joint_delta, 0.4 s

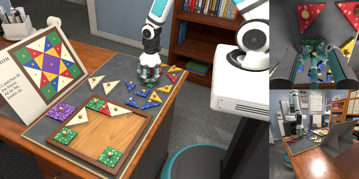R joints 17 33 128 0 20 -129, 439 -112 49, -1 0 -100, -39 92 0, 22, tips 0 -18 146, 18 -6 147, 11 15 147, -12 16 146, -19 -6 146. Torso joints 686. Base. Camera 241 770 704, 23 -74 -63, -95 -30 1

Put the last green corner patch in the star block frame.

R500509499500491500486t500507500i493502500m496493500r504494500l507502500 B500500500
